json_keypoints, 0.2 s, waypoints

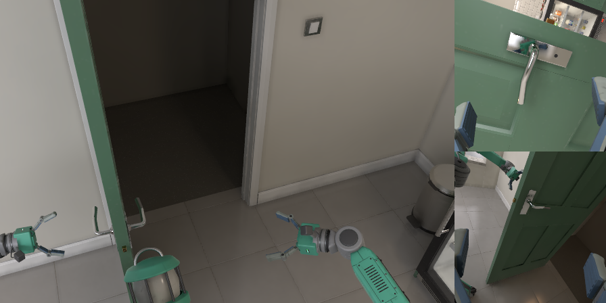R 415 -118 1193, -9 96 -28, 97 15 18, 116. L 262 535 1022, 62 -79 -1, -39 -30 -87, 116. Base. Camera -378 -297 2281, 67 27 -69, 40 -92 2
{"right": {"points": [426.0, -232.7, 1226.1, 348.7, -127.8, 1180.7, 481.0, -107.9, 1205.1]}, "left": {"points": [188.1, 629.3, 1022.6, 235.9, 514.7, 962.5, 288.8, 555.3, 1080.9]}, "base": [0.0, 0.0, 0.000]}

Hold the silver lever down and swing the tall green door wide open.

{"right": {"points": [425.6, -233.1, 1226.6, 348.3, -128.3, 1181.3, 480.6, -108.4, 1205.8]}, "left": {"points": [188.8, 627.3, 1020.9, 236.6, 512.9, 960.5, 289.7, 553.3, 1079.0]}, "base": [-0.3, 0.3, 0.000]}
